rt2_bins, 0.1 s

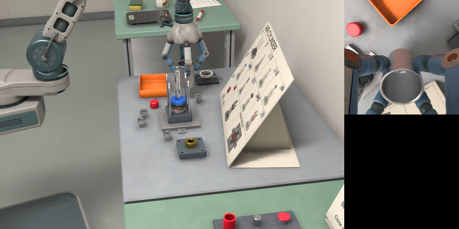R 631 -190 123, 0 0 -100, 97 -25 0, 51, tips 0 -35 156, 36 0 156, 0 35 157, -35 0 157. Base. Camera 98 -1490 767, 30 81 -51, 93 -37 -4

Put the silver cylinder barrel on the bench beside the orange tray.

0 128 130 118 128 128 128 196 128 128 128 128 128 128 128 128 128 128 128 128 128 128 128
